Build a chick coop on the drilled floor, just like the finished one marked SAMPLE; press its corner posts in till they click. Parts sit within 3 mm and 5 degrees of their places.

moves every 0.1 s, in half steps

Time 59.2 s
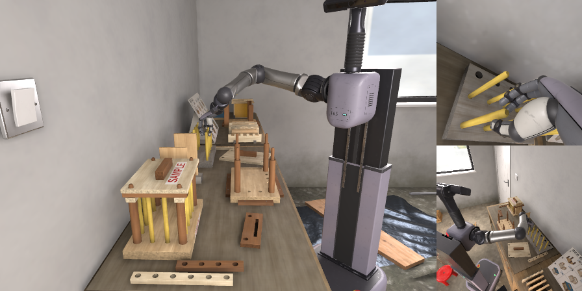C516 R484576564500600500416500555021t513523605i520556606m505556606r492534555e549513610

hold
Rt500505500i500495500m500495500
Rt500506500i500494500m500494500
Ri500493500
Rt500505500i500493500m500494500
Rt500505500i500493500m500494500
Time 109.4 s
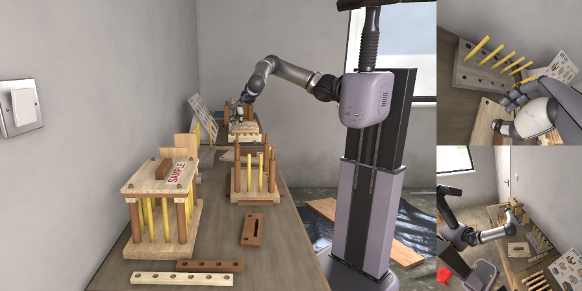C516 R518562557501600503432498573020t512523605i520556605m505556606r492534555e564502604

R443498622499518502500
R443498622499516502500
R443498622499516502500
R443498622499516502500
R443498622499516502500
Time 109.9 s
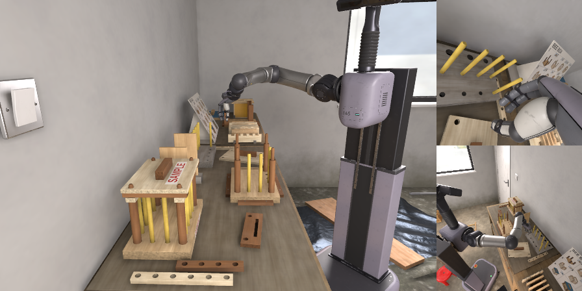C516 R505562584501600501442499581020t512523605i520556605m505556606r492534555e570514619

R442498621499516502500e515550529
R442498621500516500500e510542519
R442496621502516501500
R445498621500516503500
R452514606500512503500
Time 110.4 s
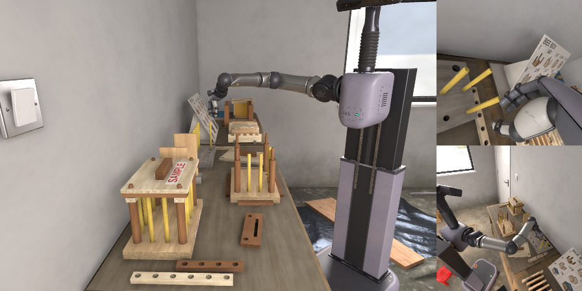C516 R492563611501600500452500588020t512523605i520556605m505556606r492534555e572521623

R461532583500508503500
R476548550
R488554524502502501500
R496552507
R500544500
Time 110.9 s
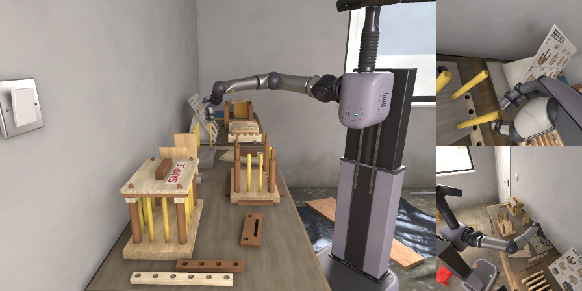C516 R487573620501600500454500589020t512523605i520556605m505556606r492534555e571522622

R501528498
hold
hold
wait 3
R501498496
hold
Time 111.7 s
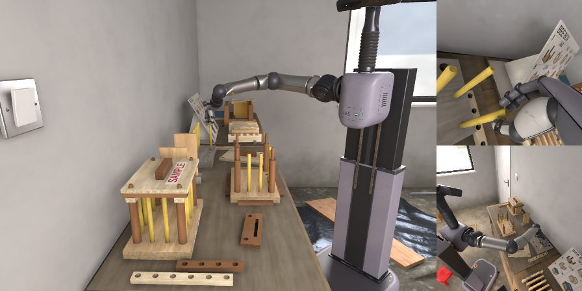C516 R487576620500600500454500589020t512523605i520556605m505556606r492534555e571522622

hold
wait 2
Rt501506500i500494500m500495500
hold
Ri500494500m500494500
Rt500505500i500494500m500494500
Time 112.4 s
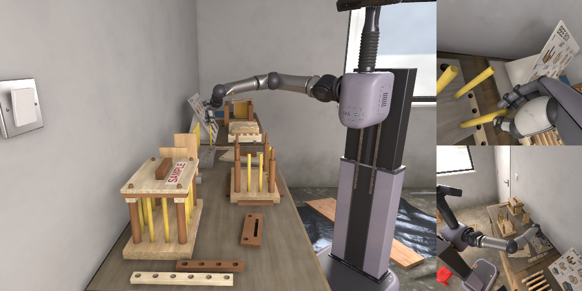C516 R487576619500600500454500589010t513528605i520550606m505551606r492534555e570522622

Rt500504500i500494500m500494500
Rt500501500i500494500m500494500
Rt500503499i499498499m500498499
Rt500504498r500500499
R501486498r500500498
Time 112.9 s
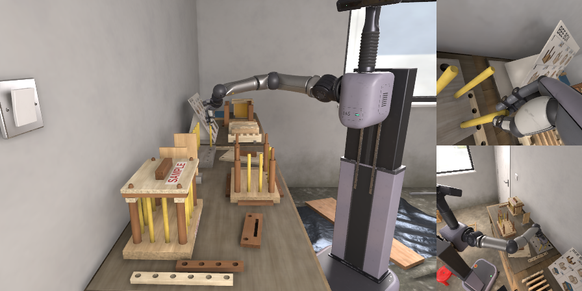C516 R487576619500600500454500589006t513529605i520546606m505547606r492534555e570522622

R501464498
R505442494t500504499r500501498
R511426483500498500500
R522432461500494500500
R537450432500490500500
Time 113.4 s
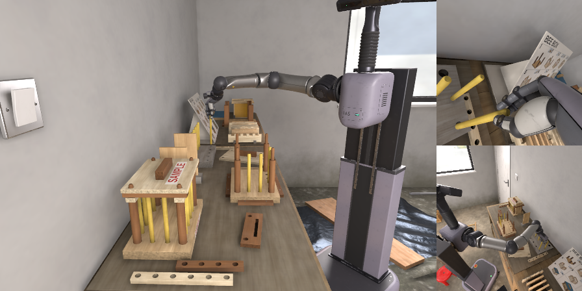C516 R489565617500600500453500588006t513529604i520547606m505548606r492535553e572521623

R550474406500484500500
R559488390500480500500
R561494384500476500500
R564498381500476500500
R564498381498474499500e492492494
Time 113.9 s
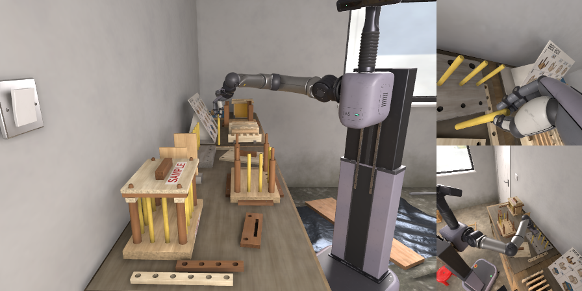C516 R500562595499600501441499580006t513529604i520547606m505548606r492535553e573524625

R564498381498474499500e489478485
R565500380500474497500
R565500380500476500500
R565500380498476499500
R564500381498474499500
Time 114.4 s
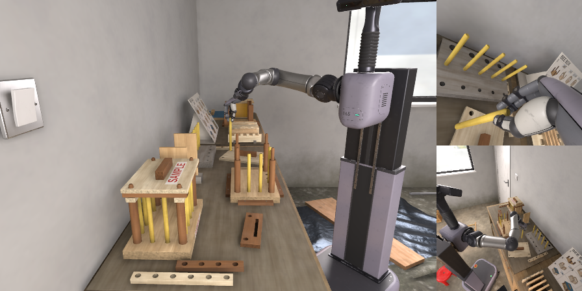C516 R514561570499600501427499568006t513529604i520547606m505548606r492535553e569515619

R564500381498474499500
R564500381498474499500
R564498378498474499500
R565498380498474499500
R564500381498476499500
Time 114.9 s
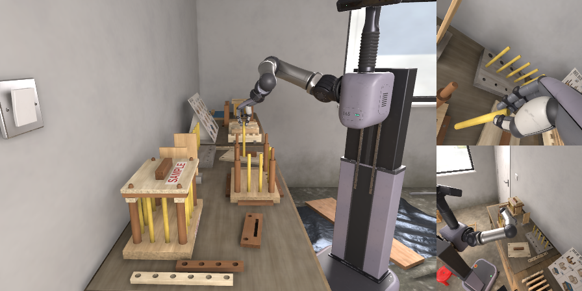C516 R527561544499600500415499552006t513529604i520547606m505548606r492535553e564502604

R564500381498476499500
R564500381498474499500
R564498381500474500500
R560506389500478500500
R556518400500482500500
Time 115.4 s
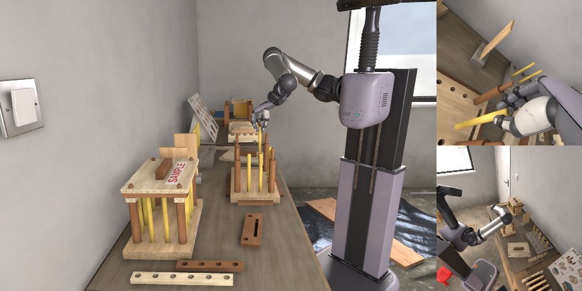C516 R541561519499600500407499536006t513529604i520547606m505548606r492535553e562493582

R543534424498488499500
R526544454
R512540479498496499500
R505524494
hold
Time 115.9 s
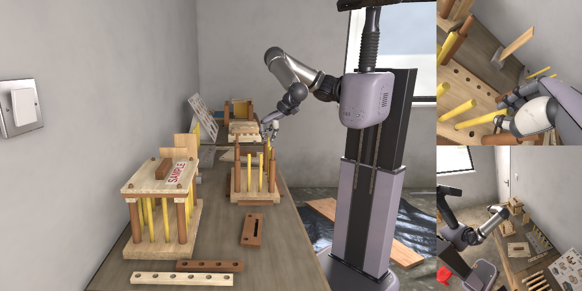C516 R546569509500600500405500531006t513529604i520547606m505548606r492535553e561494570

hold
hold
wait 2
R503502497505500504500
R504504495509500505500
hold
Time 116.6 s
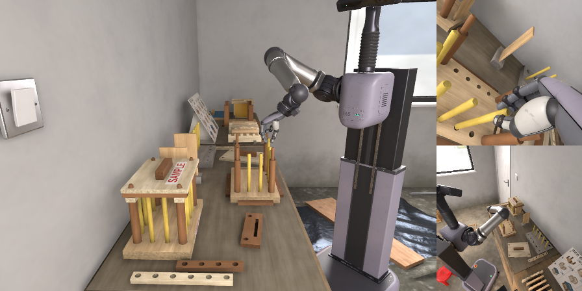C516 R546570509499600502405498530006t513529604i520547606m505548606r492535553e561494569

hold
hold
hold
hold
hold
R503500500
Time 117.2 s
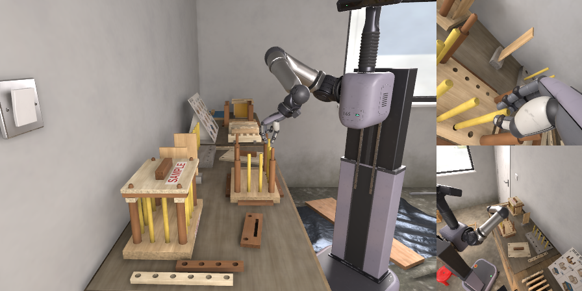C516 R547570509498600504405497530006t513529604i520547606m505548606r492535553e561494567

hold
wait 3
R503504500
R503510500
R503516500
R501520498
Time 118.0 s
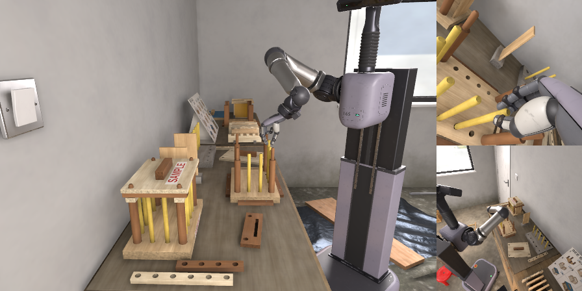C516 R547572509498600504405497531006t513529604i520547606m505548606r492535553e561495567

R501520498e492514494
R501516498e492514494
R503510500
hold
hold
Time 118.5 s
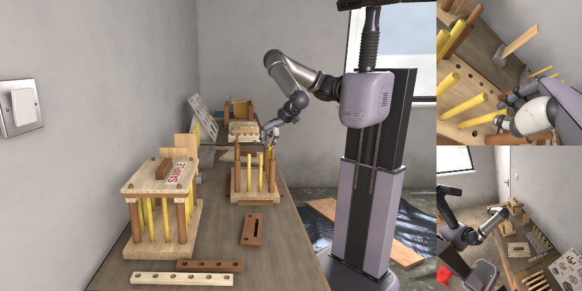C516 R546575509498600504405497530006t513529604i520547606m505548606r492535553e560497566

hold
Rt499502500m500498499
Rt500501500i500499500m500499500
Rt500499500i500501500m500501500
Rt500498500i500503500m500503500
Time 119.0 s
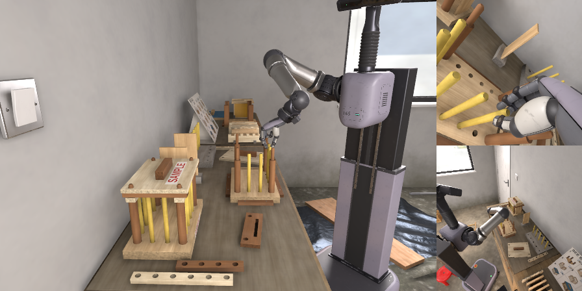C516 R547575509498600504405497530008t513528605i520548606m505549606r492535553e560497566

Rt500497500i500504500m500504500
Rt500496500i500505500m500504500
Rt500498500i500505500m500504500r500500501
Ri500503500r500499502
hold
hold
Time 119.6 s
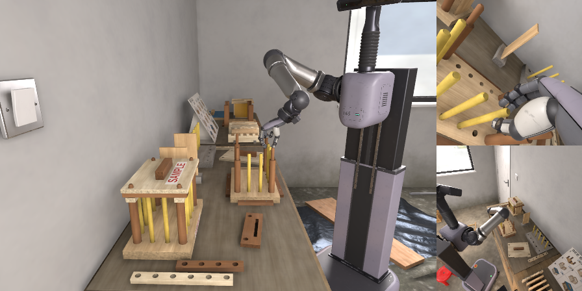C516 R547575509498600504405497530016t512525605i520554606m505554606r492534555e560497566

Rm500499500r500500501
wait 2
R501488498t500498500i500502500m500502500
R501474498
R501458498
R499444502
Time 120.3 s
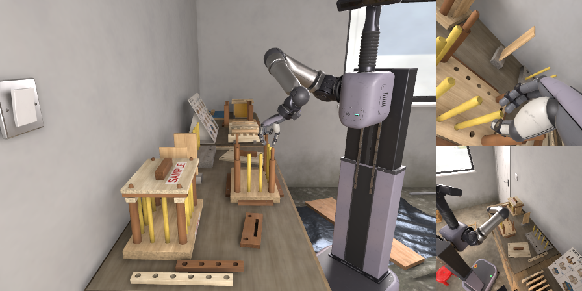C516 R546571509498600504405497530020t512523605i520556606m505556606r492534555e561496567

R483430514500498500500
R463420529500496500500
R435436549500492500500
R412460567500490500500
R396486577500490500500
